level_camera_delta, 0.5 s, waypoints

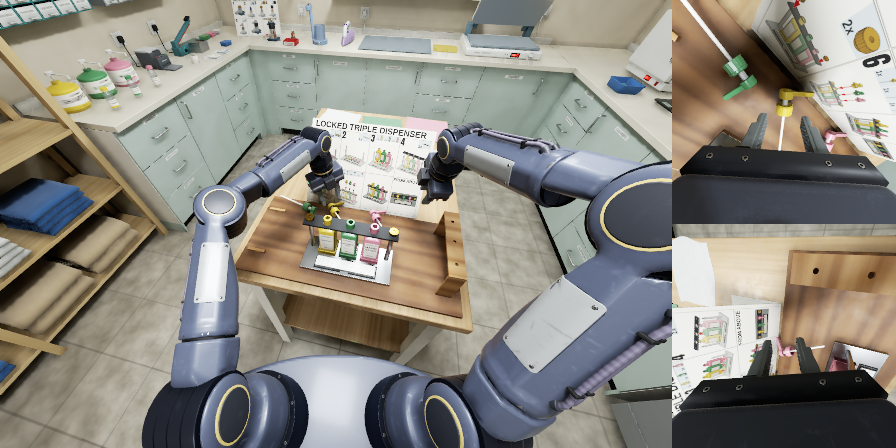R 253 468 503, 4 93 36, -3 36 -93, 34. L -19 578 600, 17 99 3, 87 -16 46, 48. Base. Camera 673, 0 77 64, 100 0 0

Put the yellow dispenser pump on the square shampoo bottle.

R499500500 L509509498500502502500 B500500500
